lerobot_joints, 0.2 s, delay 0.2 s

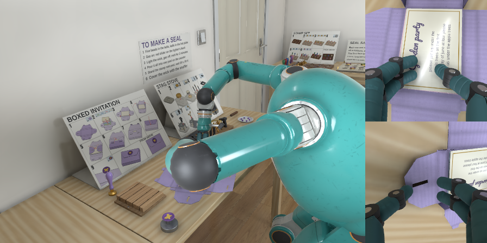R joints 110 59 -82 120 92 -62 -12, 420 -29 43, -3 32 -95, -10 94 32, 33, tips 0 -27 146, 12 23 146, -12 23 147. L joints 92 90 -81 136 80 -35 76, 406 141 26, 18 -54 -82, -98 -16 -11, 24, tips 0 21 145, 12 -20 146, -12 -20 146. Torso joints 366. Base. Camera 65 953 607, 38 -85 -37, -92 -38 -7
{"right_j1.pos": 109.6, "right_j2.pos": 58.9, "right_j3.pos": -82.0, "right_j4.pos": 119.5, "right_j5.pos": 91.6, "right_j6.pos": -62.0, "right_j7.pos": -12.2, "right_grip.pos": 26, "right_thumb_x.pos": 0.0, "right_thumb_y.pos": -27.4, "right_thumb_z.pos": 146.4, "right_index_x.pos": 11.5, "right_index_y.pos": 22.7, "right_index_z.pos": 146.2, "right_middle_x.pos": -11.5, "right_middle_y.pos": 22.6, "right_middle_z.pos": 146.6, "left_j1.pos": 91.6, "left_j2.pos": 90.0, "left_j3.pos": -81.4, "left_j4.pos": 135.9, "left_j5.pos": 80.4, "left_j6.pos": -35.1, "left_j7.pos": 76.3, "left_grip.pos": 19, "left_thumb_x.pos": 0.0, "left_thumb_y.pos": 20.6, "left_thumb_z.pos": 145.1, "left_index_x.pos": 11.5, "left_index_y.pos": -19.7, "left_index_z.pos": 146.2, "left_middle_x.pos": -11.5, "left_middle_y.pos": -20.3, "left_middle_z.pos": 146.4, "t1.pos": 365.5, "forward.pos": 0.0, "left.pos": 0.0, "turn_left.pos": 0.0}

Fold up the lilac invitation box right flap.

{"right_j1.pos": 112.4, "right_j2.pos": 56.6, "right_j3.pos": -79.9, "right_j4.pos": 118.5, "right_j5.pos": 94.3, "right_j6.pos": -64.2, "right_j7.pos": -10.5, "right_grip.pos": 12, "right_thumb_x.pos": 0.0, "right_thumb_y.pos": -19.4, "right_thumb_z.pos": 144.4, "right_index_x.pos": 11.5, "right_index_y.pos": 22.8, "right_index_z.pos": 146.1, "right_middle_x.pos": -11.5, "right_middle_y.pos": 22.5, "right_middle_z.pos": 146.1, "left_j1.pos": 90.7, "left_j2.pos": 89.0, "left_j3.pos": -82.4, "left_j4.pos": 134.4, "left_j5.pos": 81.9, "left_j6.pos": -35.1, "left_j7.pos": 75.0, "left_grip.pos": 20, "left_thumb_x.pos": 0.0, "left_thumb_y.pos": 20.7, "left_thumb_z.pos": 145.1, "left_index_x.pos": 11.5, "left_index_y.pos": -19.6, "left_index_z.pos": 146.1, "left_middle_x.pos": -11.5, "left_middle_y.pos": -21.7, "left_middle_z.pos": 149.1, "t1.pos": 364.9, "forward.pos": 0.1, "left.pos": 0.0, "turn_left.pos": 0.0}
